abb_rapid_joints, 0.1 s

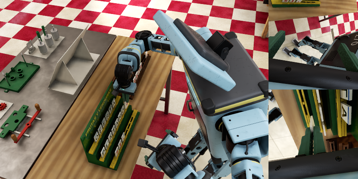R joints 81 52 -70 121 -101 98 3, 392 -232 178, 0 0 -100, 89 -46 -1, 4. L joints 95 76 -51 129 -50 76 -169, 320 211 414, 3 -70 -71, -74 -49 46, 110. Torso joints 487. Base. Camera 448 701 1253, -7 -68 -73, -99 16 -4
T_ROB_R: MoveAbsJ [81.3,52.4,-69.9,121.3,-101.2,98.1,3.3], vmax, fine, tool0;
T_ROB_R: g_MoveTo 3.9;
T_ROB_L: MoveAbsJ [94.6,75.8,-51.0,128.7,-50.2,75.5,-169.4], vmax, fine, tool0;
T_ROB_L: g_MoveTo 110.0;
Set_torso [487.3];
Set_base [0.0,0.0,0.0];

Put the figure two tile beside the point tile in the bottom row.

T_ROB_R: MoveAbsJ [81.6,41.6,-71.9,116.2,-104.2,99.1,8.3], vmax, fine, tool0;
T_ROB_R: g_MoveTo 0.0;
T_ROB_L: MoveAbsJ [94.6,75.8,-51.0,128.7,-50.2,75.5,-169.5], vmax, fine, tool0;
Set_base [-0.1,-0.1,0.0];
